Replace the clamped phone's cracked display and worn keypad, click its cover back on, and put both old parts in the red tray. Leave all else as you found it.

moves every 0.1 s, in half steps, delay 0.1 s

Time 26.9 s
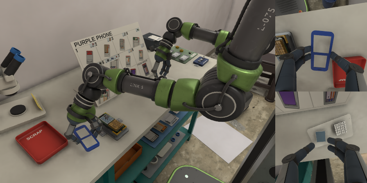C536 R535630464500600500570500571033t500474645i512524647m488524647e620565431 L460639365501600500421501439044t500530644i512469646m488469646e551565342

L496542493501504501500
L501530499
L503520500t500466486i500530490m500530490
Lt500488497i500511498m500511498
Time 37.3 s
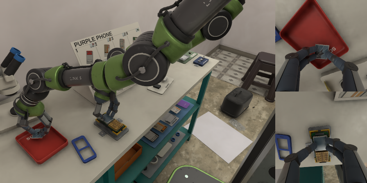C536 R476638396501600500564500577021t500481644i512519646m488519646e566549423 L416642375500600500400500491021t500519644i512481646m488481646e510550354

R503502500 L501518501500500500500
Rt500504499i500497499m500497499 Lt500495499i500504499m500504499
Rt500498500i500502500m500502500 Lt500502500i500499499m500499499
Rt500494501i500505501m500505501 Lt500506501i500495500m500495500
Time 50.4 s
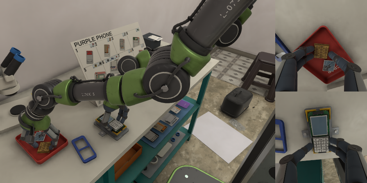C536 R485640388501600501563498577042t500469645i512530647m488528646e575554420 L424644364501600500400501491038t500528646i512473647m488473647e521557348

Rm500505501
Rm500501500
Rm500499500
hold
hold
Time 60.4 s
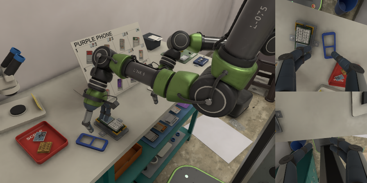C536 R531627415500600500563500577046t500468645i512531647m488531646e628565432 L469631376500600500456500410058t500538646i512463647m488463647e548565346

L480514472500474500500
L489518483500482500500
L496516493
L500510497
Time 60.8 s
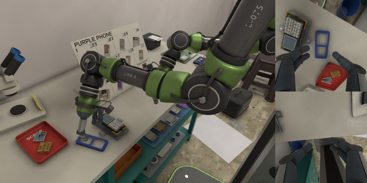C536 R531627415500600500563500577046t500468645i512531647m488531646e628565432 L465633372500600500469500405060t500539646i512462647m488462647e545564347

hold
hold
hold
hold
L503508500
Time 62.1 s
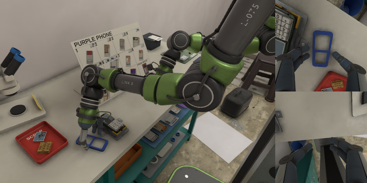C536 R531627415500600500563500577046t500468645i512531647m488531646e628565432 L465645372500600500470500405060t500539646i512462647m488462647e543564348

L501504499
hold
Lt500496500i500504500m500504500
Lt500495500i500505500m500505500
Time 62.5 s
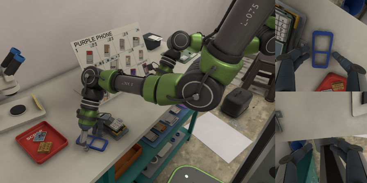C536 R531627415500600500563500577046t500468645i512531647m488531646e628565432 L465646371500600500470500405059t500539646i512462647m488463647e542564348

Lt500495500i500505500m500505500
Lt500495500i500505500m500505500
Lt500495500i500506500m500506500
Lt500495500i500506500m500506500
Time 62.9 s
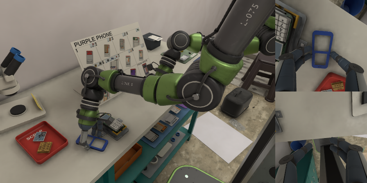C536 R531627415500600500563500577046t500468645i512531647m488531646e628565432 L465646371500600500470500405047t500532646i512469647m488469647e542564348

Lt500499500i500506500m500506500
Lt500494499i500504499m500505499
Lm500503499
Lt500491498i500504499m500504499
Lm500504499
Lt500493499
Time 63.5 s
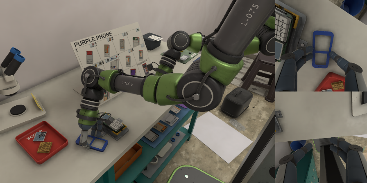C536 R531627415500600500563500577046t500468645i512531647m488531646e628565432 L465645371500600500470500405040t500528645i512471647m488472647e542564348

Li500505499m500505499
hold
Lt500496499i500505499m500505499
L503500500t500495499i500505499m500505499
L503496500i500505499m500505499
L503488500t500494499i500505499m500505499
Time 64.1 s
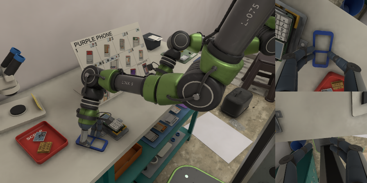C536 R531627415500600500563500577046t500468645i512531647m488531646e628565432 L465645372500600500470500405033t500525645i512475646m488475646e542564348

L503480500t500493498i500506499m500506499
L501472499t500492498m500507499
L501470499t500491497i500507498
L501472499
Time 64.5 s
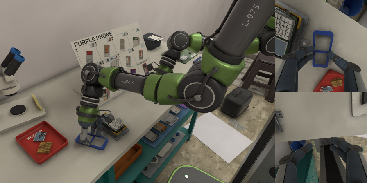C536 R531627415500600500563500577046t500468645i512531647m488531646e628565432 L465641371500600500470500405033t500525645i512475646m488475647e544564347

L503478500t500489497i500509498m500509498
L501486501
L501492501t500488496i500510497m500510497
hold
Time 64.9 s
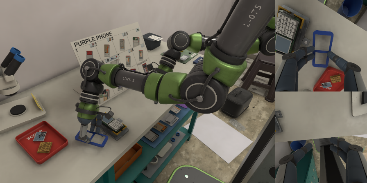C536 R531627415500600500563500577046t500468645i512531647m488531646e628565432 L465639372500600500470500405033t500525644i512475646m488475647e544564347

Lt500486496i500512497m500512497
L501498499
Lt500485495i500513496m500513496
Lt500484495i500514496m500514496
Lt500483494m500514495
hold
L501500499t500481493i500516495m500516495
hold
Lt500480492i500517494m500517494
hold
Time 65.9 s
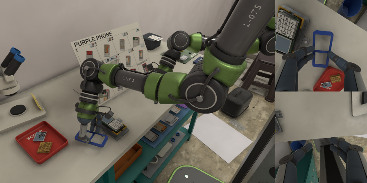C536 R531627415500600500563500577046t500468645i512531647m488531646e628565432 L465639371500600500470500405033t500525644i512475647m488475647e544564347

Lt500478492i500518494m500518494
hold
Lt500476490i500520493m500520493
L503490500500502500500
L506482503500506500500
L514472514500512500500t500474489i500522492m500522492
L524466527500518500500
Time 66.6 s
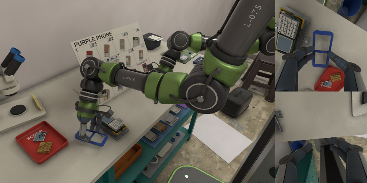C536 R531627415500600500563500577046t500468645i512531647m488531646e628565432 L466636372500600500467500406033t500525644i512475647m488475647e545564347

L538466547501526501500t500473488i500523492m500523492
L549470561501530501500
L553480568501532501500t500471487i500524491m500524491
L553490568501530499500
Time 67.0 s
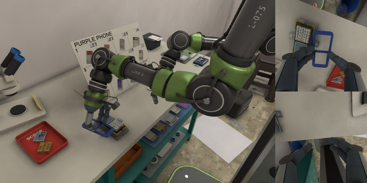C536 R531627415500600500563500577046t500468645i512531647m488531646e628565432 L473631381499600500452500412033t500525644i512475647m488475647e550565345

L548498560501528499500t500470486i500525490m500525490
L541504550501524499500
L528514534500518500500t500469485i500527490m500527490
L517522520t500468484i500527489m500527489
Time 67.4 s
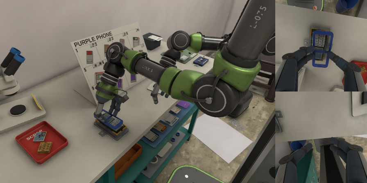C536 R531627415500600500563500577046t500468645i512531647m488531646e628565432 L480632391500600500439500421033t500525644i512475647m488475647e552565345

L508524509
L504518501501502499500t500467483i500528488m500528488
hold
Lt500465482i500530488m500530488
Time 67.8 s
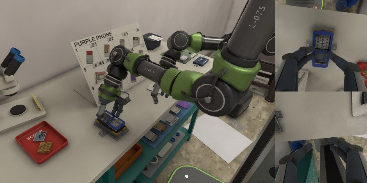C536 R531627415500600500563500577046t500468645i512531647m488531646e628565432 L481635392500600500437501422033t500525644i512475647m488475647e552565345

hold
Lt500464481i500531487m500531487
hold
Lt500463480i500532486m500532486
L500502500
L500506500t500462478i500533485m500533485
L501510499
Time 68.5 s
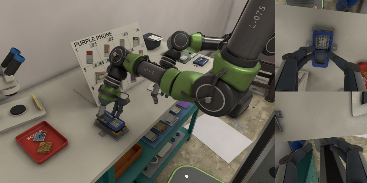C536 R531627415500600500563500577046t500468645i512531647m488531646e628565432 L481636392500600501437501422033t500525644i512474647m488475647e552565346

L501512499t500461477i500534484m500534484
L501510499
L501506499t500460476i500535483m500536483
Lt500463480i500532486m500532486
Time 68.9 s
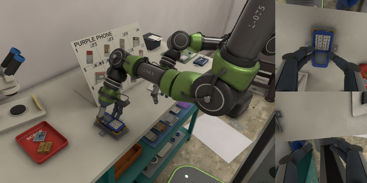C536 R531627415500600500563500577046t500468645i512531647m488531646e628565432 L480638392500600501437501422033t500524644i512474647m488474647e552565346

Lt500481492i500516494m500516494
Lt500504500i500496499m500496499
Lt500514502i500489500m500489500
Lt500516502i500487500m500487500
Lt500512501i500490500m500490500
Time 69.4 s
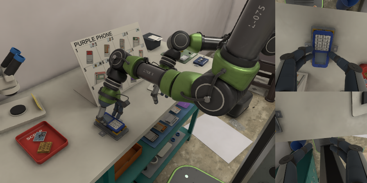C536 R531627415500600500563500577046t500468645i512531647m488531646e628565432 L480638392500600501437501422051t500535646i512466646m488466647e552565346

Lt500504500i500496500m500496500
hold
L501504499t500499500
L501512499i500501500
L500516500499500501500
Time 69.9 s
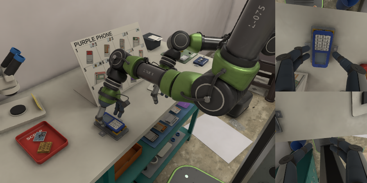C536 R531627415500600500563500577046t500468645i512531647m488531646e628565432 L480638392500600501437501422059t500539646i512462646m488462647e552565346

L500516500
L501510499
L501504499
hold
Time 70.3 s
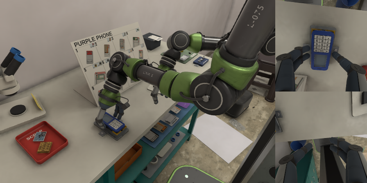C536 R531627415500600500563500577046t500468645i512531647m488531646e628565432 L480641392500600500437500422059t500538646i512463646m488462647e551565346

Lt500496500i500504500m500504500
Lt500495500i500505500m500505500
Lt500495500i500505500m500505500
Lt500495500i500505500m500505500
